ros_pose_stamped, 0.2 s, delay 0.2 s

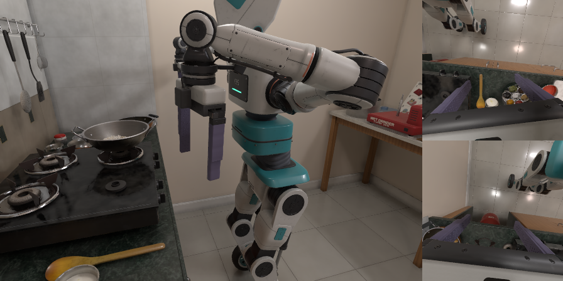R 294 -442 296, 0 0 -100, 0 100 0, 128. L 397 430 310, 4 -5 -100, -25 97 -5, 128. Base. Camera 491 916 545, -23 -90 -36, -97 26 -2
right_pose: {position: {x: 0.2942, y: -0.4416, z: 0.2955}, orientation: {x: 0.000, y: 1.000, z: 0.000, w: 0.000}}
right_gripper: {position: 0.1280}
left_pose: {position: {x: 0.3969, y: 0.4302, z: 0.3103}, orientation: {x: -0.127, y: 0.991, z: -0.025, w: 0.017}}
left_gripper: {position: 0.1280}
base: {forward: 0.0000, left: 0.0000, turn_left: 0.000}

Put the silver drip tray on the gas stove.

right_pose: {position: {x: 0.2929, y: -0.4422, z: 0.2956}, orientation: {x: 0.000, y: 1.000, z: 0.000, w: 0.000}}
left_pose: {position: {x: 0.3972, y: 0.4297, z: 0.3103}, orientation: {x: -0.124, y: 0.992, z: -0.025, w: 0.017}}
base: {forward: 0.0000, left: 0.0000, turn_left: -0.202}
